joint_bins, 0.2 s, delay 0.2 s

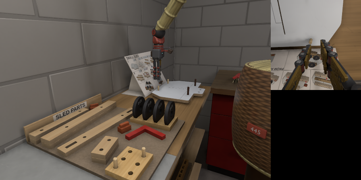R joints 78 44 26 64 0 45 -29, 184 -698 132, 0 -1 -100, 75 66 -1, 26. Torso joints 424. Base. Camera 707 321 390, -32 -90 -29, -94 34 -3

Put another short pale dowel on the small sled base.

117 114 135 144 128 119 139 56 128 128 128 128
